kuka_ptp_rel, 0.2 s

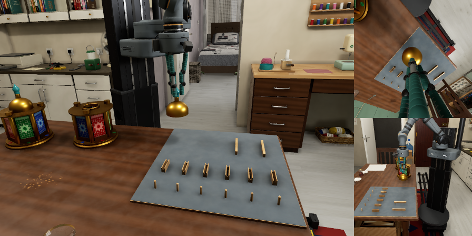R joints -29 77 37 112 -8 36 95, 433 -187 207, 1 0 -100, -45 89 -1, 22. Torso joints 856. Base. Camera 1014 -750 430, -67 65 -37, 70 71 -4

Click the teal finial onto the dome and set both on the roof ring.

PTP_REL {A1 3.47, A2 3.57, A3 -4.21, A4 2.71, A5 -0.45, A6 1.76, A7 -7.54}
GRIP(0.1)
